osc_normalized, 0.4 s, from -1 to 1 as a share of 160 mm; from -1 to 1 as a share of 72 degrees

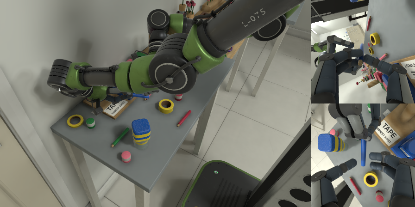R 471 164 120, 10 46 -88, 82 -54 -19, 25, tips 0 -22 129, 12 20 130, -12 21 130. L 501 195 118, -66 -68 -33, 46 -2 -89, 0, tips 0 8 130, 12 -9 131, -12 -8 131. Base. Camera 135 650 689, 35 -59 -72, -84 -53 3

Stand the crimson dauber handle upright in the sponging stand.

[-0.249, -0.165, 0.005, -0.019, -0.472, 0.331, 0.60, 0.000, 0.000, 0.000, 0.000, 0.000, 0.000, 0.000, 0.000, 0.000, -0.002, -0.001, 0.002, 0.000, 0.000, 0.000, 1.00, 0.000, 0.000, 0.000, 0.000, 0.000, 0.000, 0.000, 0.000, 0.000, 0.000, 0.000, 0.000]
